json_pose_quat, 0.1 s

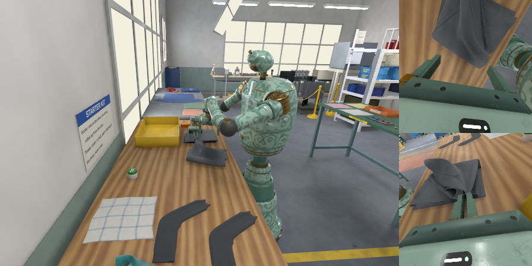R 426 -250 875, 7 92 -38, 100 -8 1, 8. L 377 4 1010, 0 -8 -100, -100 -1 0, 110. Base. Camera 650 1284 1518, -15 -92 -36, -99 15 2
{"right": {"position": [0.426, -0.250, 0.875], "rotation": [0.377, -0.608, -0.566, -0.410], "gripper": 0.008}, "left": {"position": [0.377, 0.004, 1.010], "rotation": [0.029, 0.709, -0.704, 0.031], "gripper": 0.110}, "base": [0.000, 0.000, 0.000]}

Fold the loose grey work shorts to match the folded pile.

{"right": {"position": [0.426, -0.248, 0.878], "rotation": [0.379, -0.606, -0.565, -0.412], "gripper": 0.004}, "left": {"position": [0.378, 0.004, 1.010]}}
